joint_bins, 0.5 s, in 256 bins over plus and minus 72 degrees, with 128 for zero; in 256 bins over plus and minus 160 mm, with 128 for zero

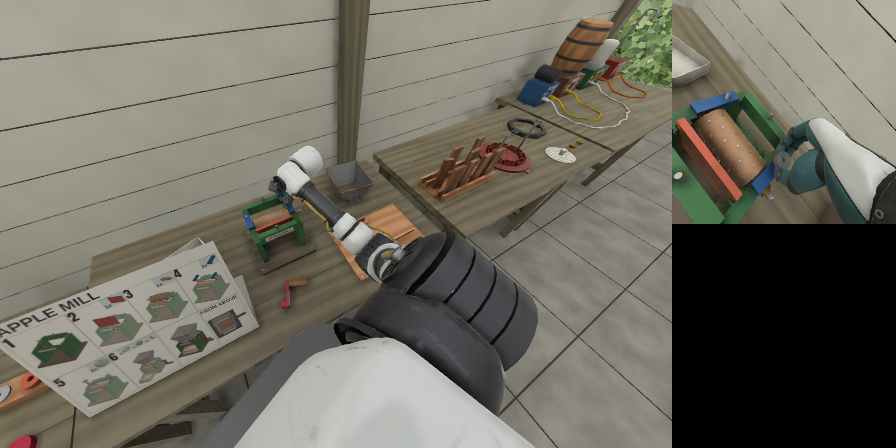R joints 19 28 96 26 -76 4, 528 -387 922, 0 1 -100, 100 -3 0, 18, tips 13 35 124, 24 67 125, 6 69 125, -10 40 59, -21 39 54. Torso joints 399. Base. Head -50 51. Camera 45 -63 1495, 39 -48 -79, -77 -64 1

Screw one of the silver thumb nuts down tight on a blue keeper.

129 120 128 106 124 149 7 131 135 121 128 123 126 128 123 125 127 129 126 128 129 127 128 128 128 128 128 128
